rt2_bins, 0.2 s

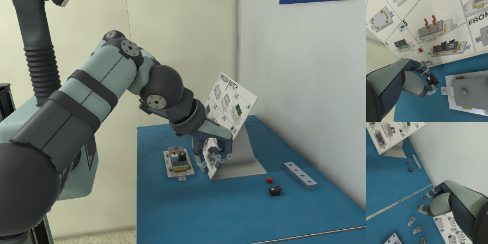R 399 -262 233, 1 0 -100, 94 33 1, 8, tips 12 25 105, 13 54 105, 5 36 62, -8 34 55. L 412 298 86, -13 -7 -99, -81 -57 15, 25, tips 13 -20 104, 20 -58 105, 5 -58 105, -9 -36 47. Base. Camera 279 -763 517, 13 93 -35, 99 -16 -6

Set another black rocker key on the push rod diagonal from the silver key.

0 128 128 128 128 128 128 230 128 128 128 128 128 128 128 128 128 128 128 128 127 114 128 129 127 158 224 128 128 128 128 128 128 128 128 128 128 128 128 128 128 128
